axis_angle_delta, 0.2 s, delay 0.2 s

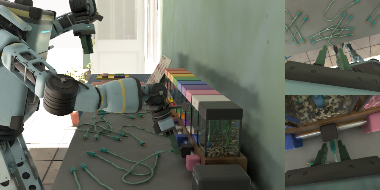R 610 -335 877, 38 -1 -92, 0 -100 1, 30. L 279 144 1173, 19 -9 -98, -45 -89 0, 30. Base. Camera 418 -1527 1294, 6 98 -19, 100 -6 1

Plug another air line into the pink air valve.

right position: -1.3 0.0 1.7; rotation: 0.00 0.03 1.00 1.2
left position: -0.1 0.0 0.0
base: 0.0 0.0 0.0
